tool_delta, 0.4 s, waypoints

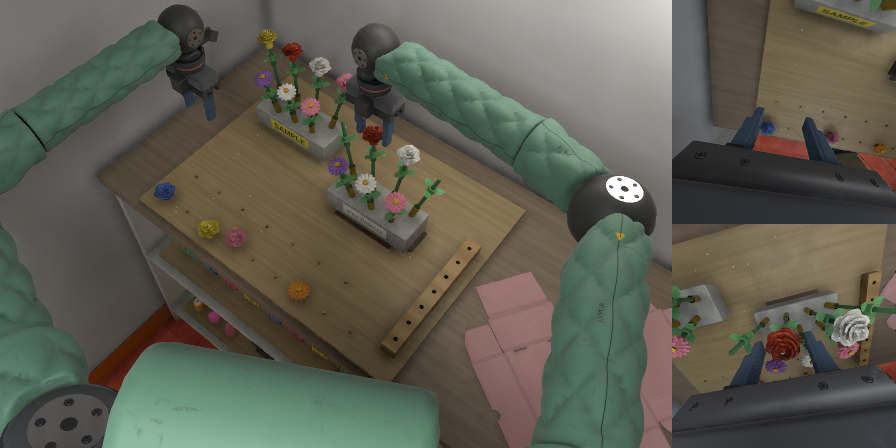R 78 983 895, 3 100 -7, 78 -7 -63, 55. L -292 1005 988, 0 100 0, 78 0 -63, 55. Base. Camera 2017, 0 83 56, 100 0 0

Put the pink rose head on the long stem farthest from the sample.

R485490464500500500500 L500501499500499500500 B500500500
